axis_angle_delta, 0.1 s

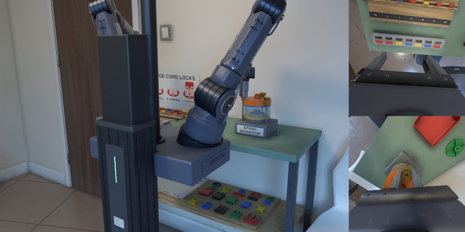R 426 -141 176, 0 0 -100, 63 78 0, 27. L 332 416 197, 0 0 -100, 0 -100 0, 110. Base. Camera -914 -741 442, 78 57 -24, 58 -81 -2

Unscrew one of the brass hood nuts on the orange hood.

right position: 0.0 -0.1 -0.1; rotation: 0.00 0.00 1.00 28.0; gripper: 2.1
left position: 0.0 0.0 0.0; rotation: 0.63 -0.77 0.02 0.1
base: 0.0 0.0 0.0
